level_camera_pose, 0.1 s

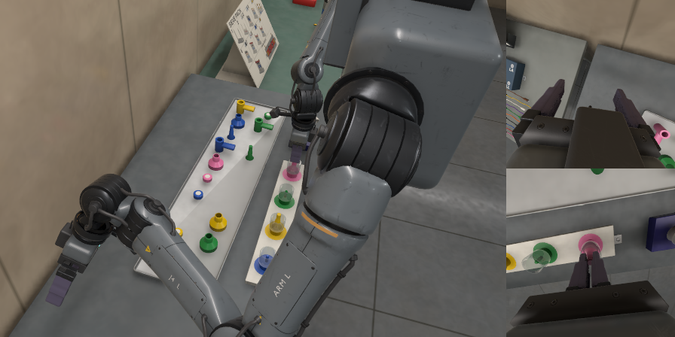R 214 918 1040, 0 100 0, 25 0 97, 11. L -286 788 491, -41 88 -25, 8 31 95, 94. Base. Camera 1010, 6 68 73, 100 -9 0
R554729510500600500525500597011 L428697373459588475508531595094 B500500500

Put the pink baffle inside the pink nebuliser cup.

R554731510500600500525500597000
